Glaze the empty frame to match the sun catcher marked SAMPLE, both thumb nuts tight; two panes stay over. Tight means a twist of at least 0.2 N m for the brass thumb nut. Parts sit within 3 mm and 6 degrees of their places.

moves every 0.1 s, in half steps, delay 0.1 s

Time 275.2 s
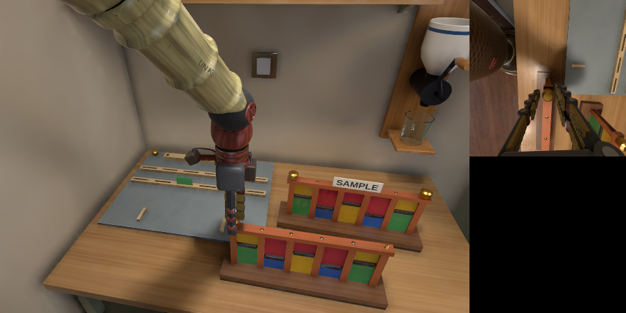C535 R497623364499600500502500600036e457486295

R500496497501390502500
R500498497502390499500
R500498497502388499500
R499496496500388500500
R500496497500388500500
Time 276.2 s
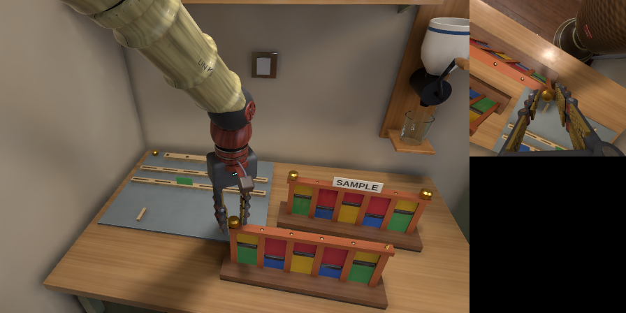C535 R497623364500600499411499455036e457486296

R500498497502390499500
R500498497503390500500
R500496497501388502500
R500496497500388500500
R499498498500388500476
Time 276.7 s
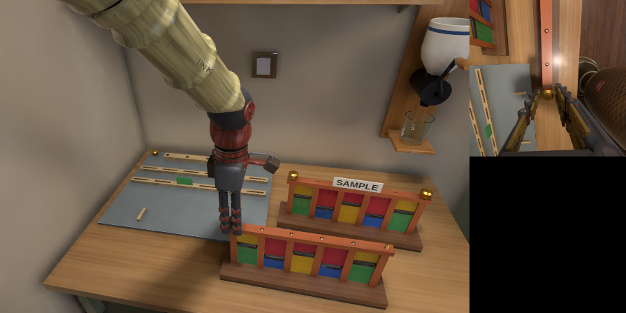C535 R497623364500600500492500400036e457485295

R498498497500388500500
R499496496500396500500
R502496496500434500500
hold
R500498497501496502500
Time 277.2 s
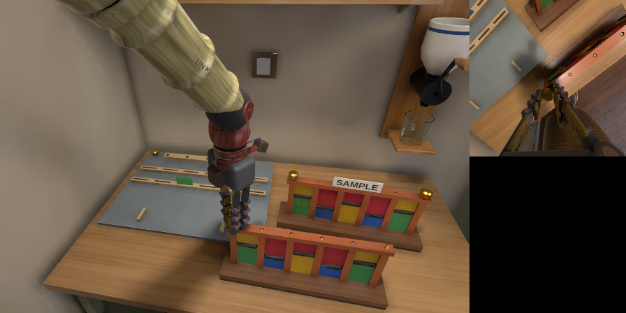C535 R497623364501600500567499425025e457485295

hold
hold
hold
R500498497500546500500
R500498497500592500500
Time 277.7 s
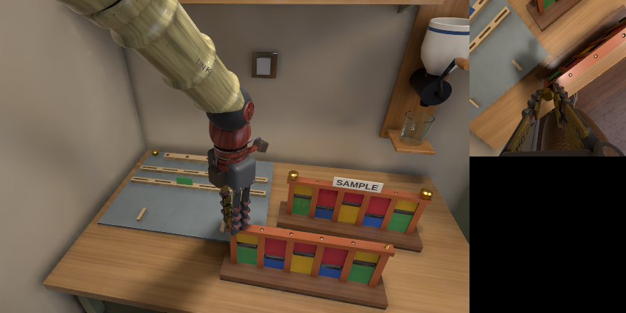C535 R497623364501600500565500424025e457485295

R500498497500612500500
R500498497500612500500
R500498497499612498500
R500498497499612498500
R499498496500612500500
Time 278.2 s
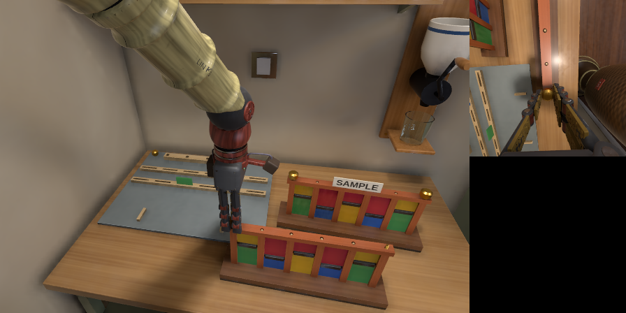C535 R497623364501600499469500405025e457485295

R499498496500612500500
R499498496500612500500
R499498496500612500500
R499498496500612500500
R499498496500612500500
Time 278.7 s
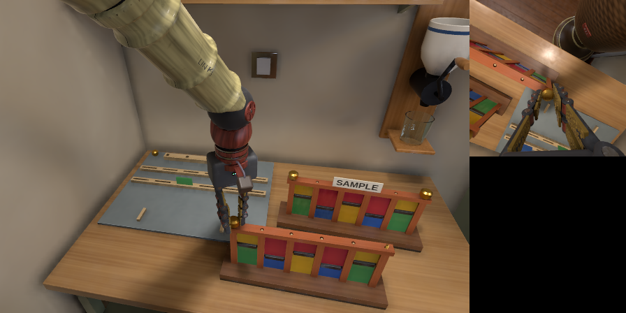C535 R497623364500600500403500477025e457486296

R499498496500612500500
R498498494500612500500
R498498494500612500500
R497498495498612501500
R497498495498612501500
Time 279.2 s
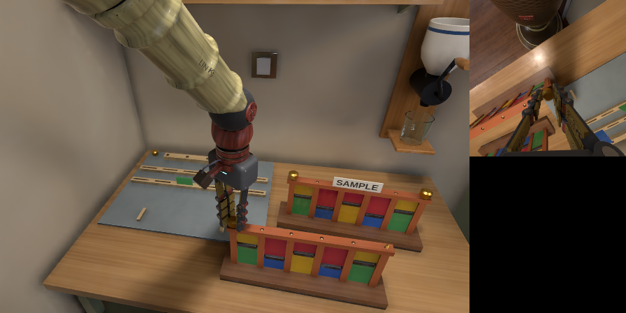C535 R497623364499600500430499572025e457485295

R498498497498612501500
R498498497499612498500e501508502
R498498497499612498500
R498498497498612501500
R498498497498612501500
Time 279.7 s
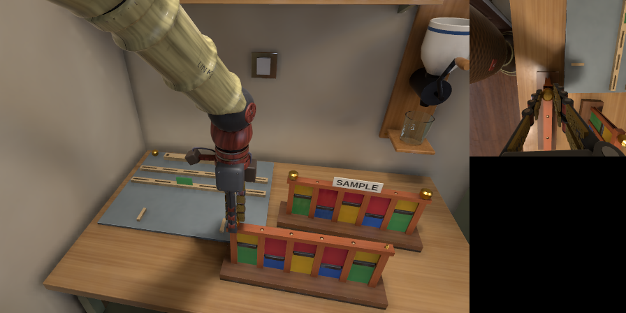C535 R497623364500600501526499597025e456486294

R498498497498612501500
R498498497500612500500
R499498498500612500500
R499498498498612501500
R499498498498612501500
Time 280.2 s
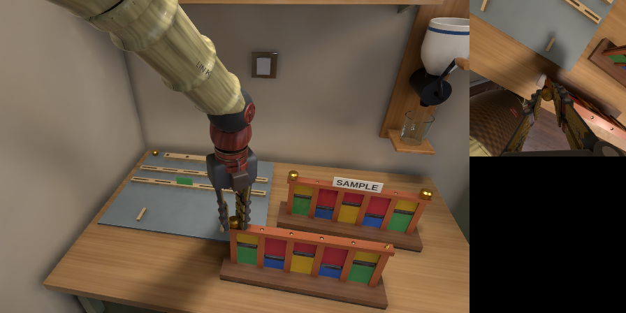C535 R497623364500600501596499528025e456486294

R499498498500604500511
R499498498500566500500
R499498498500526500500
hold
hold
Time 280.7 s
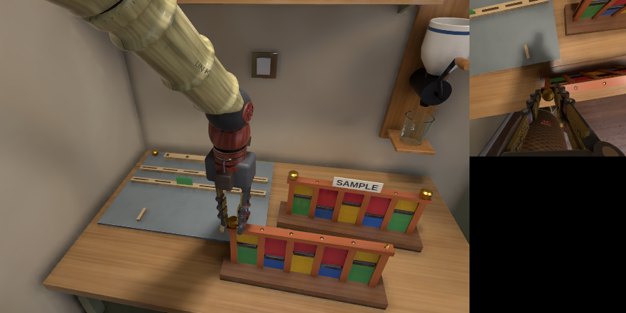C535 R497623364501600500595499467033e456486295

hold
R502498496501492502500
R502498496501454502500
R500498497500410500500
R499498498500390500500
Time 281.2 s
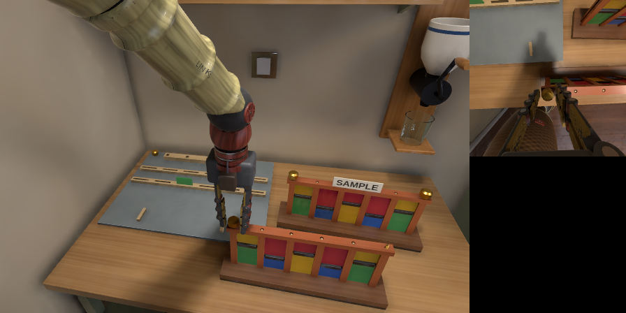C535 R497623364500600501599500489036e456486294

R499498498500386500500
R499498498501386502500
R500498497501386502500
R500498497501386502500
R500498497500386500500
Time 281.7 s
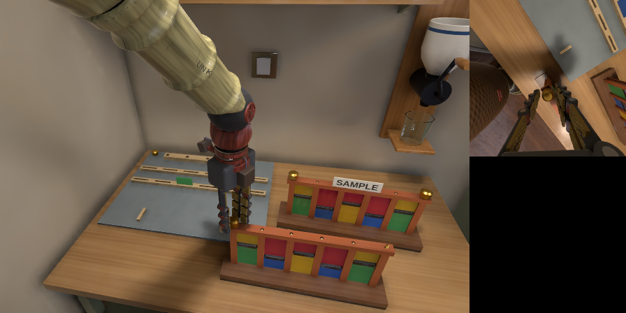C535 R497623364500600501559500581036e457486295

R500498497500386500500
R500498497500386500500
R500496497501386502500
R500496497501386502500
R500496497500386500500
